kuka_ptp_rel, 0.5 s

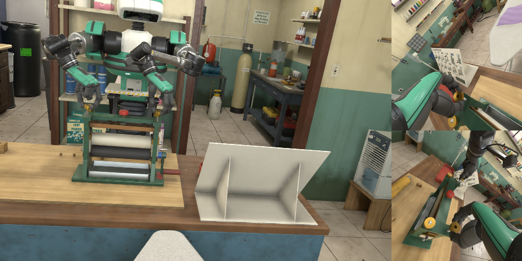R joints 83 25 -68 49 103 -79 -58, 608 -127 302, 1 -1 -100, 20 98 -1, 20, tips 15 29 124, 24 64 125, 7 64 124, -11 42 56, -22 42 51. L joints 83 14 -73 64 40 -109 97, 606 123 303, 0 0 -100, -51 -86 0, 20, tips 15 -30 124, 23 -65 125, 6 -65 125, -10 -43 56, -22 -41 51. Torso joints 426. Base. Camera 1789 88 630, -94 14 -31, 11 99 12

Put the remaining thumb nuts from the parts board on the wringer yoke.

R: PTP_REL {A1 0.14, A2 -0.50, A3 0.01, A4 -1.04, A5 0.11, A6 -0.37, A7 -0.52}
R: GRIP(4.9)
L: PTP_REL {A1 -0.08, A2 -0.15, A3 -0.04, A4 -0.34, A5 -0.09, A6 0.22, A7 -0.07}
L: GRIP(4.7)
